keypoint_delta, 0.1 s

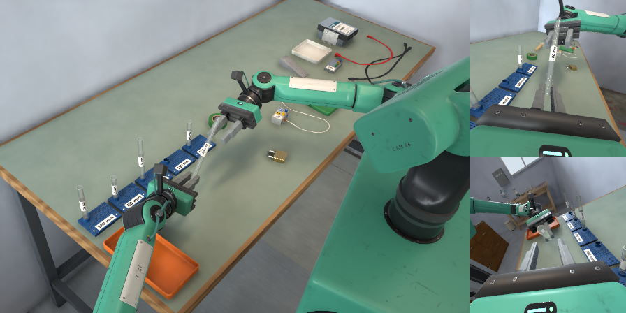R 31 750 874, -58 28 -77, -73 26 64, 40. L -30 815 775, 44 25 86, 89 0 -45, 13. Camera 900, 7 68 73, 100 -10 0

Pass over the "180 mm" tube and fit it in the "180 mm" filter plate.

R495502492499500501499499501 L500500500489500506512500494
